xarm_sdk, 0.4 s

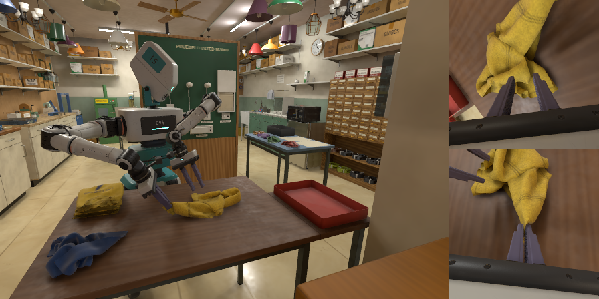R 503 -143 860, 5 53 -85, 86 -45 -23, 4. L 460 30 881, 35 26 -90, -69 -58 -43, 39. Base. Camera 1298 -511 1306, -74 63 -24, 64 76 0
right.set_servo_cartesian([502.5, -143.4, 859.7, -164.7, -28.5, 55.0])
right.set_gripper_position(26)
left.set_servo_cartesian([459.6, 29.5, 881.2, -154.4, -1.5, -50.3])
left.set_gripper_position(258)
base.move(0.0, 0.0, 0.0)

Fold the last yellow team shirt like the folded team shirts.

right.set_servo_cartesian([502.7, -143.4, 859.9, -164.8, -28.5, 55.0])
right.set_gripper_position(33)
left.set_servo_cartesian([463.0, 30.9, 847.3, -153.1, 0.1, -52.3])
